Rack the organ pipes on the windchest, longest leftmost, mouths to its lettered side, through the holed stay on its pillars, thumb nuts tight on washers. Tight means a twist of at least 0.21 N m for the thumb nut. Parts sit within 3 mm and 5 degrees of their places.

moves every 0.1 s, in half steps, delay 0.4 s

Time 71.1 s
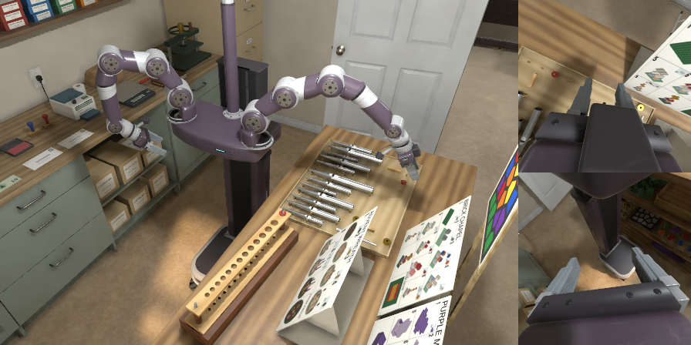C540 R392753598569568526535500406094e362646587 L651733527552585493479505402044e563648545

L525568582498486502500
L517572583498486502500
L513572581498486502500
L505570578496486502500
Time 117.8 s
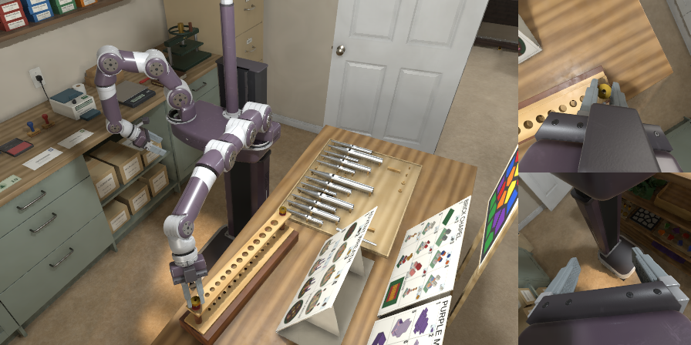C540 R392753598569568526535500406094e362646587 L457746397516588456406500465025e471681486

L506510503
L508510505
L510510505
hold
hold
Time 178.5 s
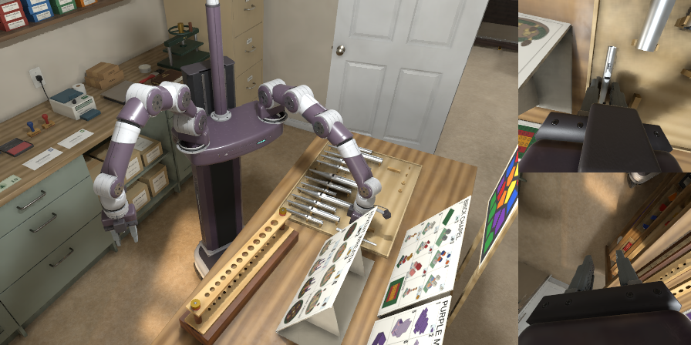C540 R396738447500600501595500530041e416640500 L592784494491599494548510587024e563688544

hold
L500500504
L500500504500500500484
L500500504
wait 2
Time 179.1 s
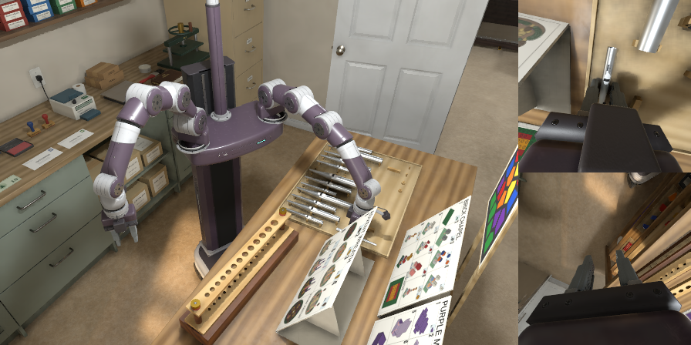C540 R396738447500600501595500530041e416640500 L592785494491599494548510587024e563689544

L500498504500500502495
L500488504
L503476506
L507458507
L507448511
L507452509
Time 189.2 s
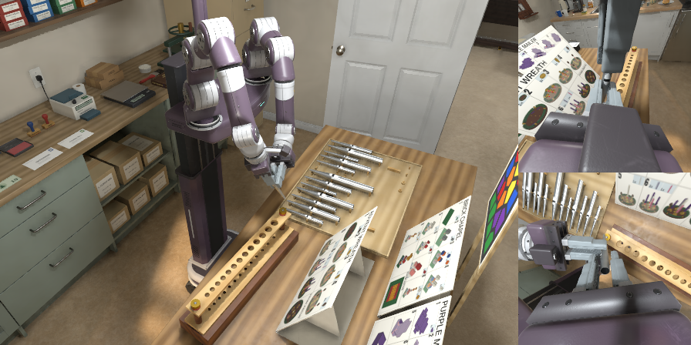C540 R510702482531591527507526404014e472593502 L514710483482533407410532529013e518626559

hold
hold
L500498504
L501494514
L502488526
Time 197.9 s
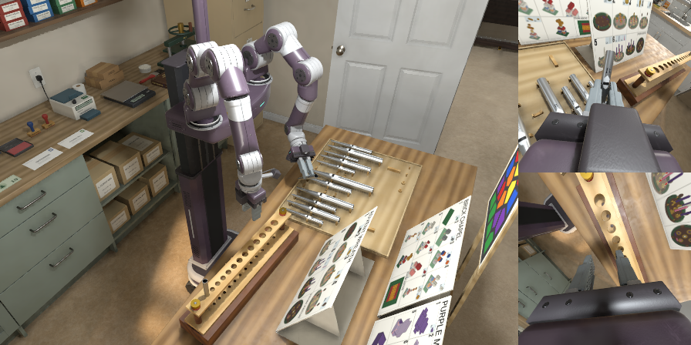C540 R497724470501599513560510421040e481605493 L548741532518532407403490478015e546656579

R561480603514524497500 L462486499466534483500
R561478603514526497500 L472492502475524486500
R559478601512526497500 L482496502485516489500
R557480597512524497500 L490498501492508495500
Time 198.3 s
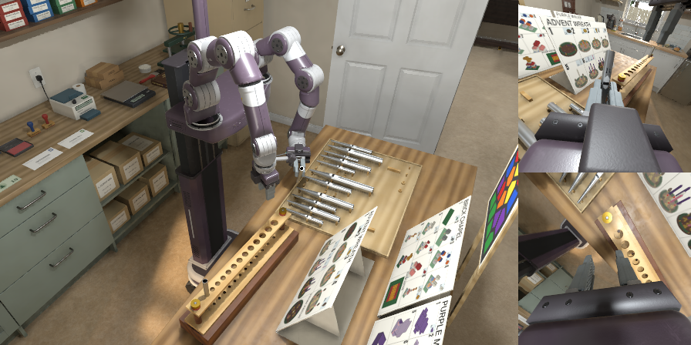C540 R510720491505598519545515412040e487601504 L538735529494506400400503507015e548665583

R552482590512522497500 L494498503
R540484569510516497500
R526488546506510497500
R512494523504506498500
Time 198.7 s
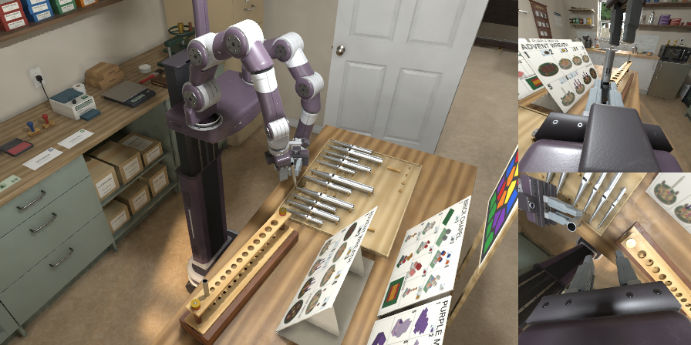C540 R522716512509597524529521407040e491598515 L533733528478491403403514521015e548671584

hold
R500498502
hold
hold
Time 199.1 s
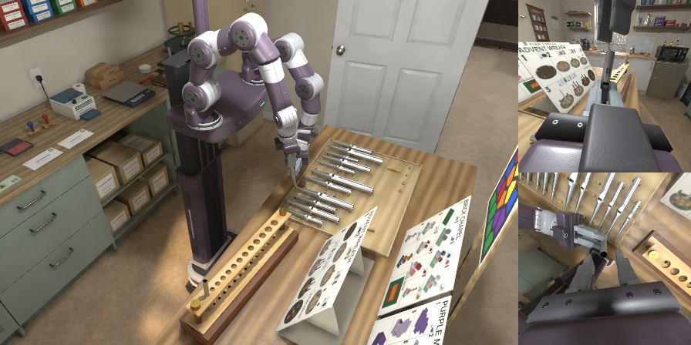C540 R530714524513595528519525405040e493597521 L533733529477490403403514521015e548671584

hold
R498500500 L498498500
R496500498
L496498500
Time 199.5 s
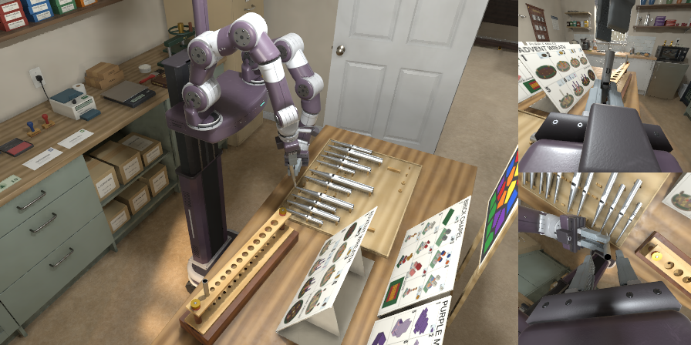C540 R530714524514595528519526405040e493597521 L533733529477491403403514521015e548671584

hold
hold
hold
R498514504
R496528504
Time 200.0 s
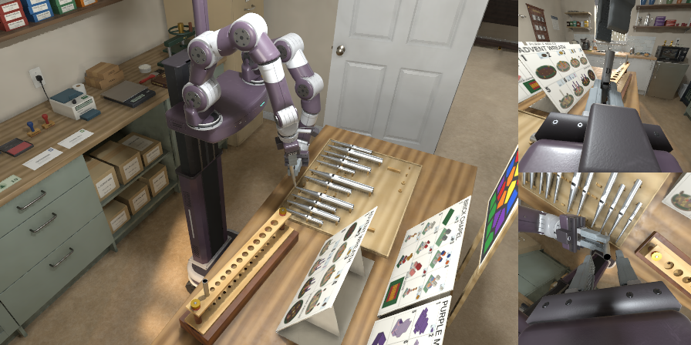C540 R530714524514595528519526405040e493597521 L533733528477491403403514521015e548671584

R497542508500498500500
R501544510
R503540512
R503528510
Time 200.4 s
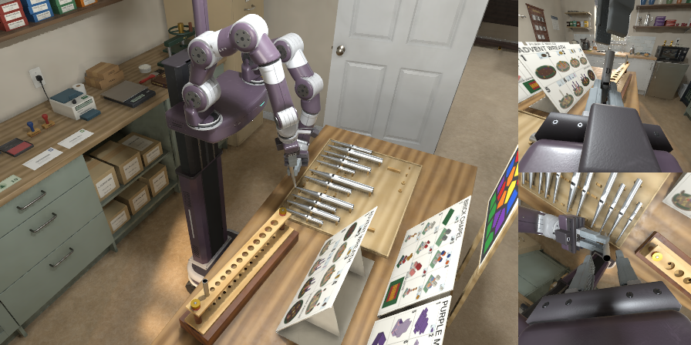C540 R530717524514595528519526405040e495599520 L532733528477491403403514521015e548671584

R501514508
R498504504
hold
R498498500500500500468
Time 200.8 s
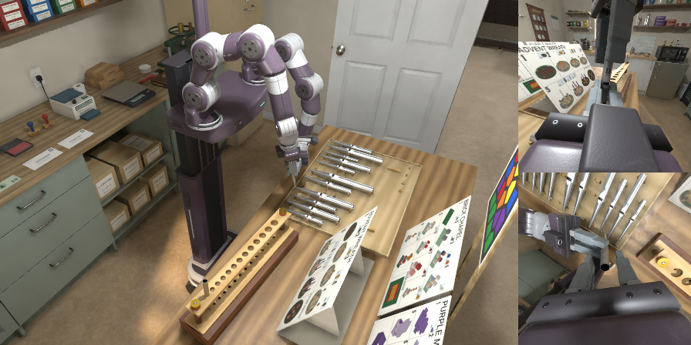C540 R531726526513595529520526405040e499606520 L533733528477491403403514521015e548671584

hold
hold
hold
L498498500500500500515
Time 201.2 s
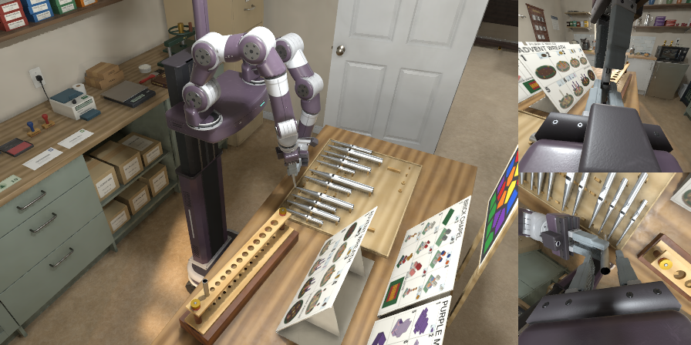C540 R531726526513595529520526405023e499607520 L532733528477491403403514521015e548671584

hold
hold
hold
L498498504
L499496512
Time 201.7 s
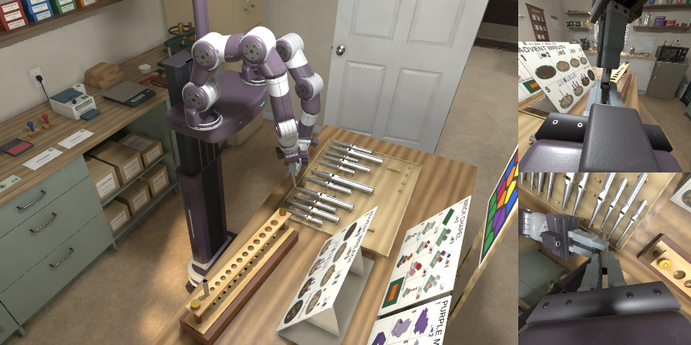C540 R531726526513595529520526405015e500606520 L532733528477491403403514521030e548671584

L498490524
L497476536
L496462543
L491450531
L489444511
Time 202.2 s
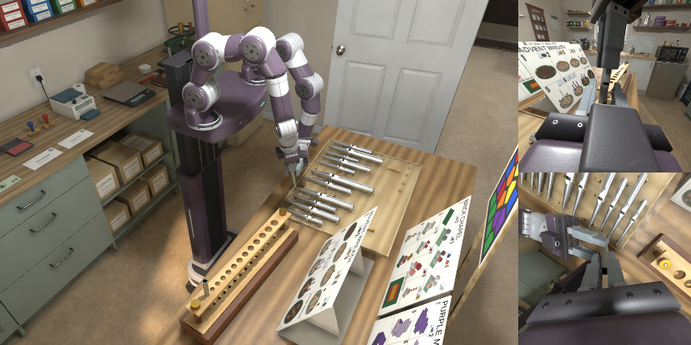C540 R531726526513595529519526405015e500607520 L532733530477491403403514521030e549670585

L490452499
L492466497
L494482499
hold
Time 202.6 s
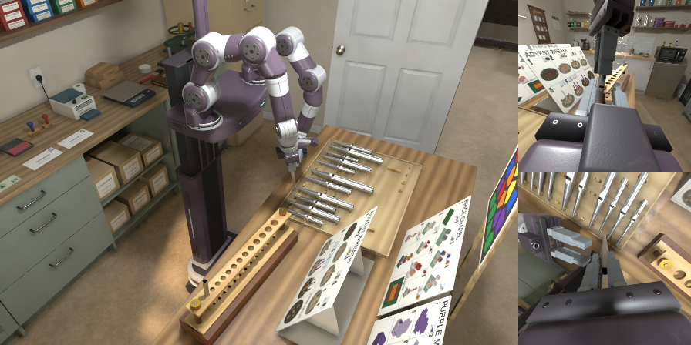C540 R531726527513595529519526405015e500607520 L532727537478491403403514521030e551664590

hold
hold
R501492484498498498500 L511504511504496502496
R501484464494494497500 L524514522508490505500
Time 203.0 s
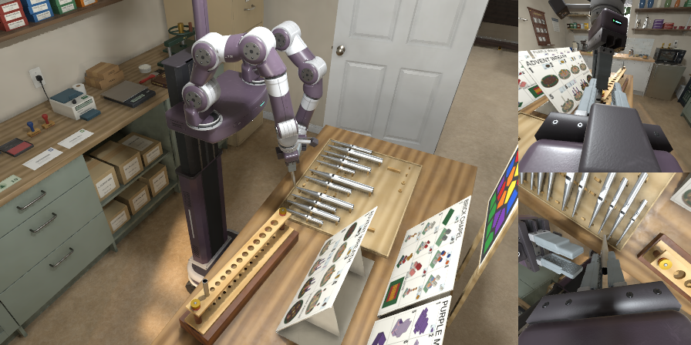C540 R531726526513595529519526405015e500607520 L530719536477491403403514521030e551657589

R502474436490486495500 L541526537517482509500
R505466413487482493500 L556536549523476512500
R501464398485478491500 L569542558527472516500
R495468390481478494500 L576546564530470518500
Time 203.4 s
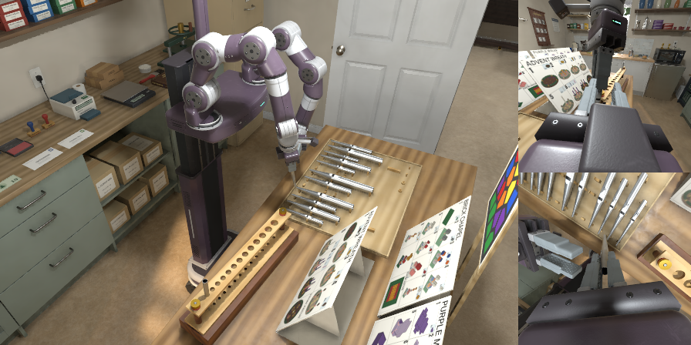C540 R531726525513595528520525405015e499606519 L531720537478492403403513520026e551657590

R486472387482478496500 L576548568532468517500
R478476385482476496500 L576550568532468517500
R470478388482476498500 L574550568532468517500
R464480389482476500500 L576550570534468517500
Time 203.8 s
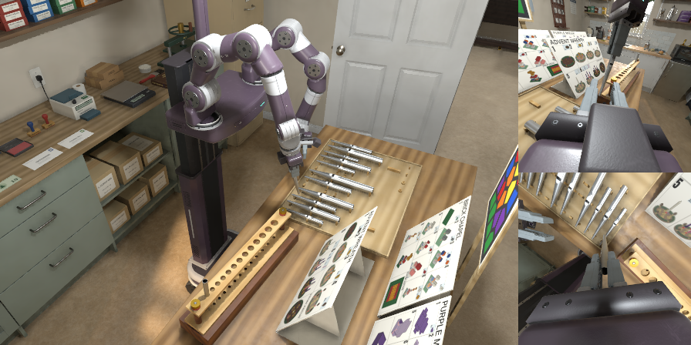C540 R532720509515596523533517407015e495602513 L543727546494505400400503506026e557657601

R458484389484478501500 L576550572534468517500
R451486392484478501500 L576550572532466517500
R443488395484476503500 L575548574532466517500
R437490397486476505500 L575548574534468519500
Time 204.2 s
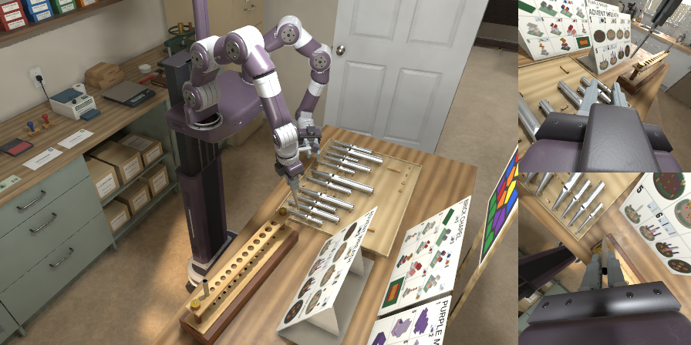C540 R527714482516598513550503413015e488601502 L561739562516529406403490480026e561653618

R431494404486478505500 L575548574534468519500
R428494406487478507500 L575548576534466517500
R422496410489478507500 L573548578534466517500
R416500415491478509500 L571548578534468517500
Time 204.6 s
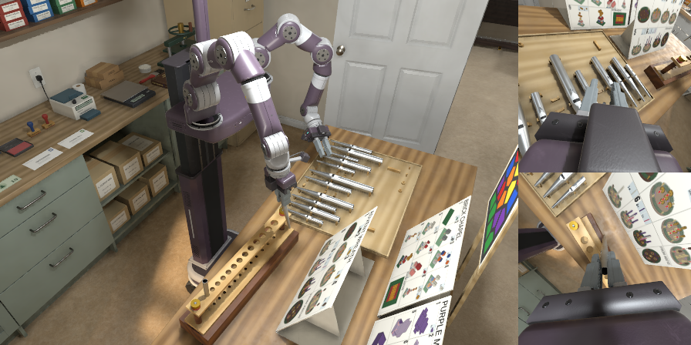C540 R517711460513599505564496423015e482602494 L577749577531552420412485456026e563650625

R413502419491478509500 L571546576534468517500
R407504424491478509500 L571544576534466517500
R404506430493478509500 L565540573532468517500
R402510434495480510500 L558536567529472516500
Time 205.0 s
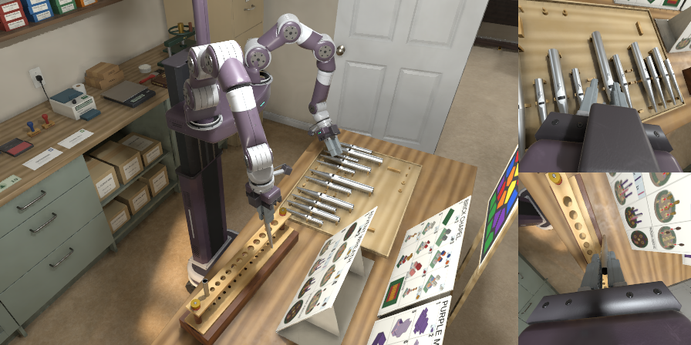C540 R502711441509600500575493435015e475606486 L592760593539572442426487434026e565649627

R403512442495482510500 L542526549523480510500
R409514452495482510500 L529516532515486507500
R429512464497486508500 L514508517508492503500
R452506478496490504500
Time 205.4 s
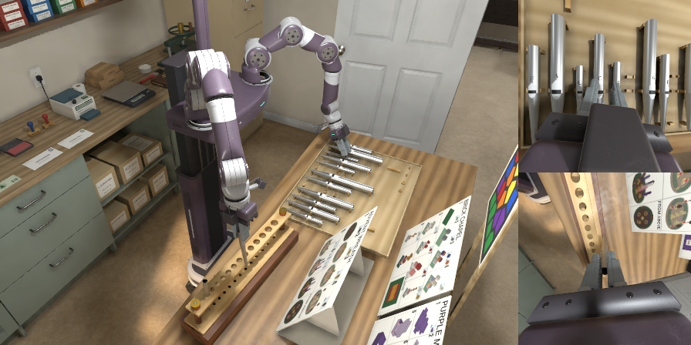C540 R483712425504600496585495448015e467610478 L606769608539586468444494418026e569652626

R477502490 L500498502
hold
R498498502500500502500
L500500502
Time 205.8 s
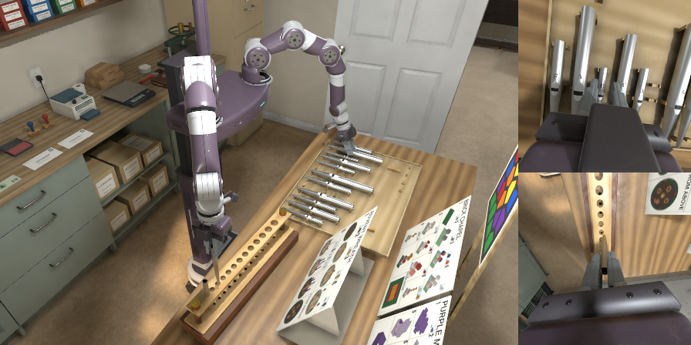C540 R467715416498600495591499458015e460615474 L611773614537590479451500413026e570654625

hold
R498500502 L496500502
R498514502 L487502507
R498534504 L477508516
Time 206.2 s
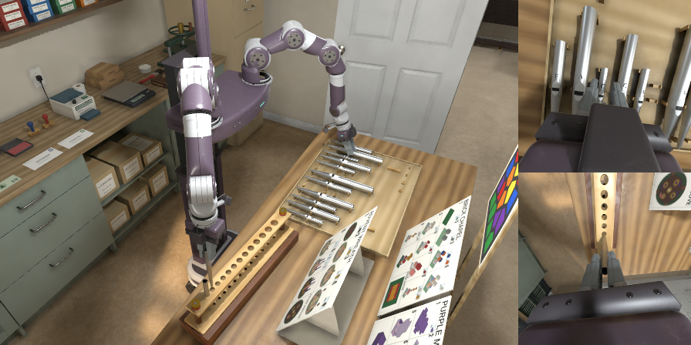C540 R465715415498600494591500459015e460615473 L611772614537590479451500413026e570654625

R498558502 L466520523
R498572502 L462530523
R498576502 L473536516
R500568502 L487536507
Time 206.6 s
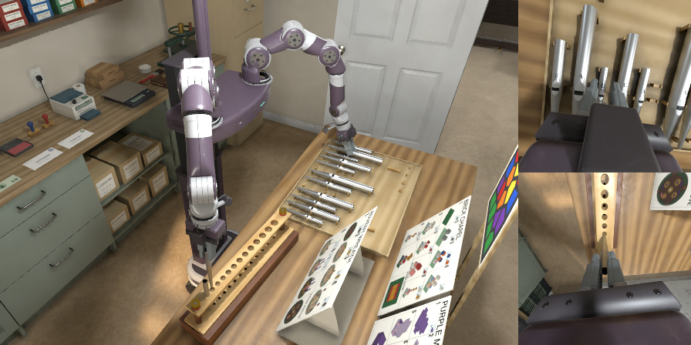C540 R465718415497600494591500459015e460617472 L610773614537590479451500413026e569654626

R500550502 L496528502
R498532502 L498520502
R498522502 L500510502
R498518502
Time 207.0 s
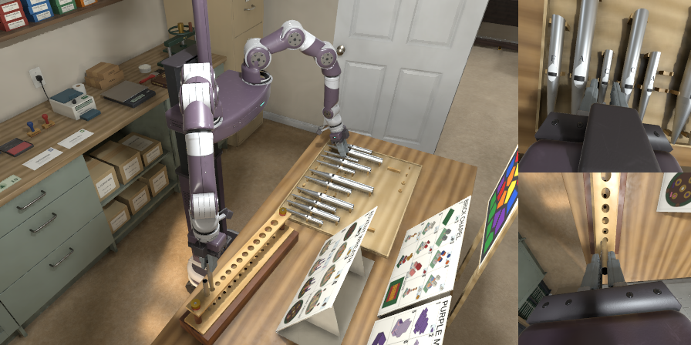C540 R465733415497600495591500459015e461628468 L604780618537590479451500413026e567661629

R498488502 L498502500
hold
hold
hold
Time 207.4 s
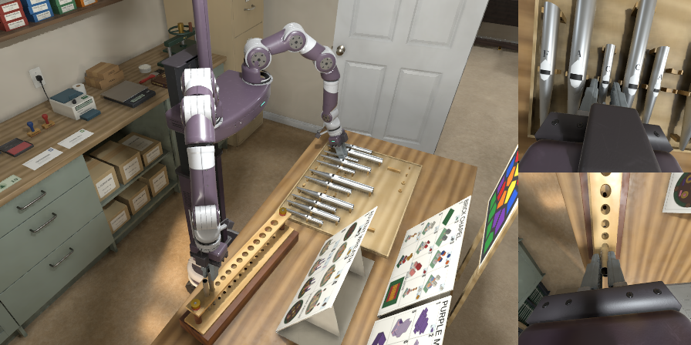C540 R465740415497600494591500459015e461632467 L604783618537590479451500413026e567663629

hold
R498482502 L498488502
R498462502 L498474502
R498442504 L500460502
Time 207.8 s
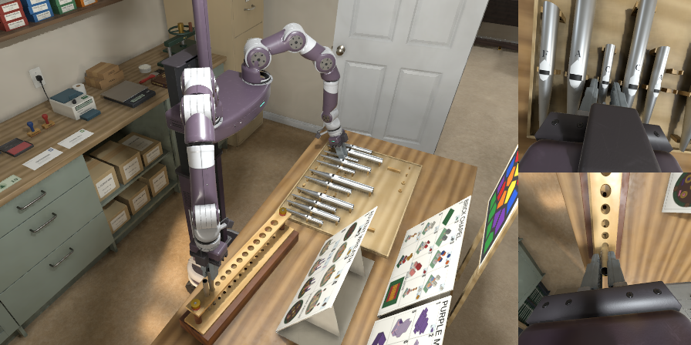C540 R465738415497600494591500459015e461631467 L604783618537590479451500413026e567663629

R498430504 L498456502
R498424502 L498460502
R500426500 L500472502
R500440502 L500486500
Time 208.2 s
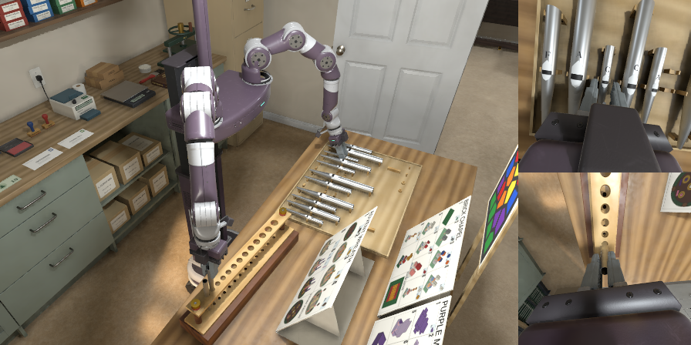C540 R465734415497600494591500459015e461626469 L604780618537590479451500413026e567659629

R500456502
R498476502 L498498502
hold
hold
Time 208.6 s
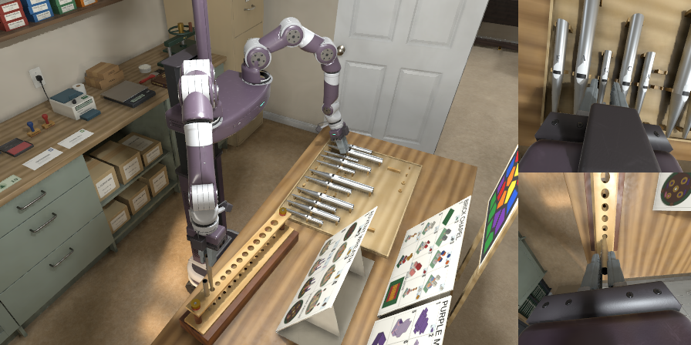C540 R465719415497600493591500459015e460616473 L604772618537590479451500413026e567653629

hold
R498506500498500502500
R498516498494500505500
R498520498
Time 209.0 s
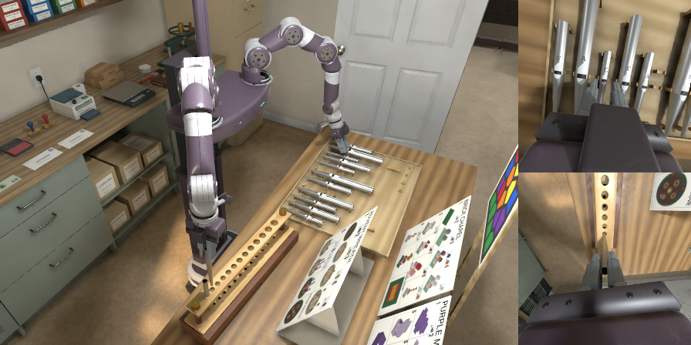C540 R465715415497600494591500459015e460615474 L604772618537590479451500413026e567652629

R498518500
R498510500
hold
hold
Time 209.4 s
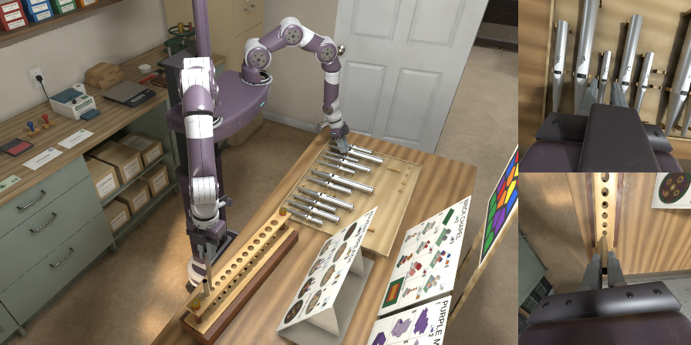C540 R465718415495600492591501459015e461616473 L604772618537590479451500413026e567652629

hold
hold
R498512502 L500514502
R498528502 L500530502
R498550502 L500540502
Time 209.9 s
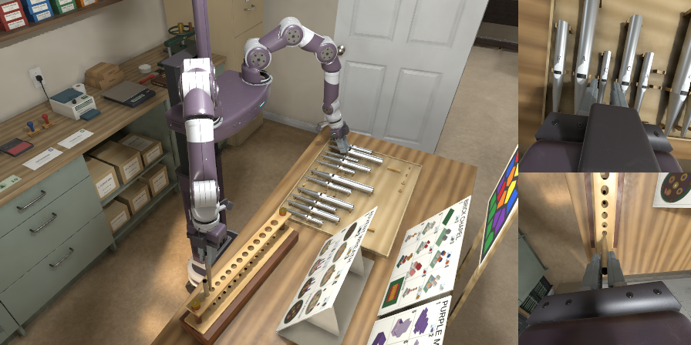C540 R465719415495600492591501459015e461617473 L604772618537590479451500413026e567652629

R498578504 L500540500
R498588502 L498534496
R496584500 L497522494
R496570500 L497510494
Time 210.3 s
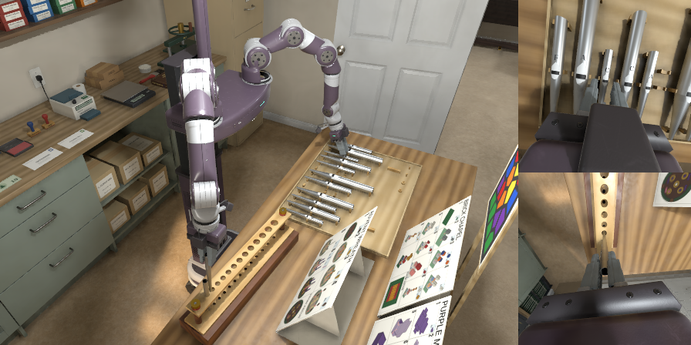C540 R465721414495599491591501459015e461618472 L604776619537590479451500413026e567656629

R497502494502500500500 L498490496
R500498498
hold
hold
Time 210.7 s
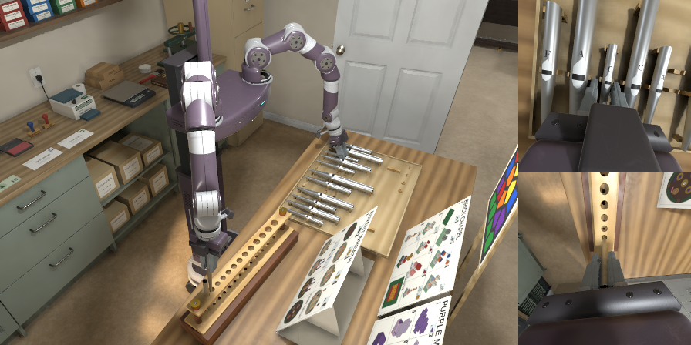C540 R465729414495599491591501459015e461625469 L604783619537590479451500413026e567663629

hold
R498490504500500498500
R498482504502500498500
R499488506504500496500
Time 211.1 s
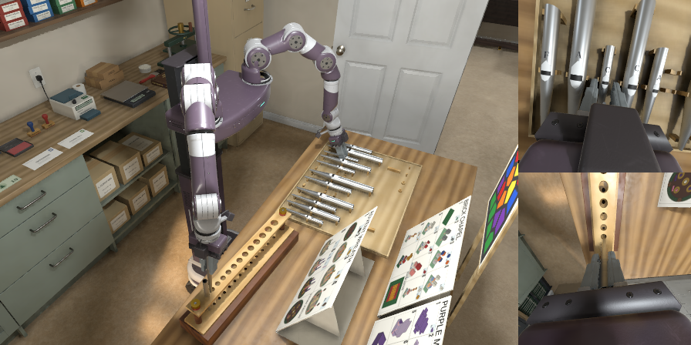C540 R465729414495599491591501459015e461624469 L604782618537591479451500413026e567662629

R501502508506500495500
R501514506
R498518504
R498518502
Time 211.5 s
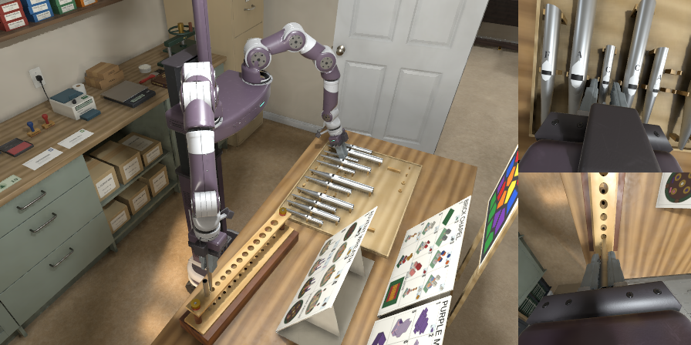C540 R465727414497600492591500459015e461623470 L604782618537590479451500413026e567662629

R498514502
R498508502
hold
hold
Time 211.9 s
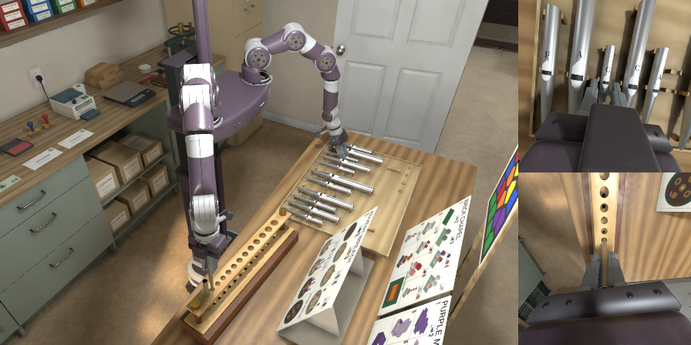C540 R465731415498600494591500459015e461626469 L604782618537590479451500413026e567662629

hold
R498510502 L496500504
R498526502 L493500507
R498542502 L495502506
R500546500502500500500 L496504504
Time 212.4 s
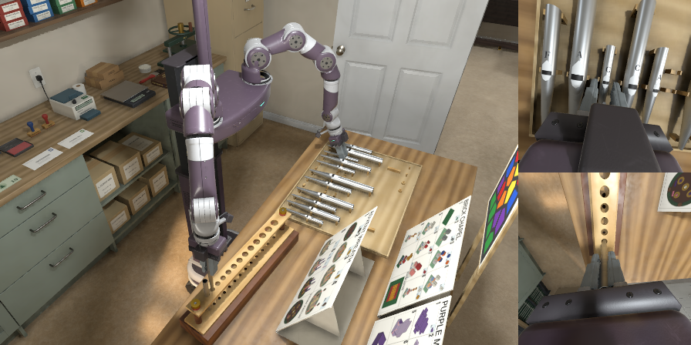C540 R465732415498600494591500459015e461626468 L604782618537590479451500413026e567662629

R500544500 L498506502
R498538502 L498506502
R498528504
R498520502
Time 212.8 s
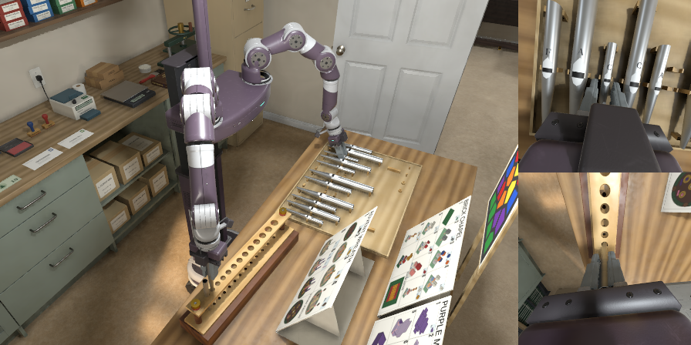C540 R465740415498600495591500459015e461633466 L603783619537590479451500413026e567663630

R498516502
R498516502
R500514502
R500510502
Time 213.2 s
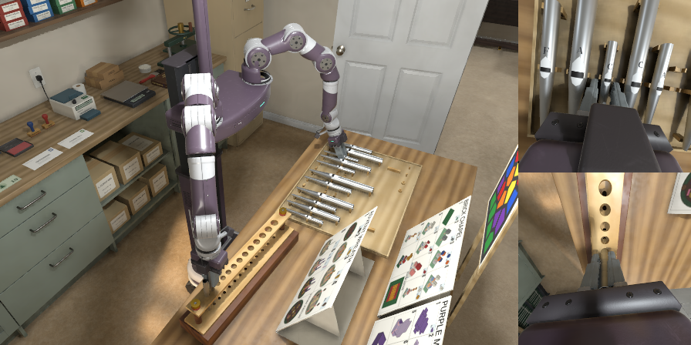C540 R465747415498600495591500459015e461638465 L603784619537590479451500413026e567664630

hold
R498500502
hold
hold
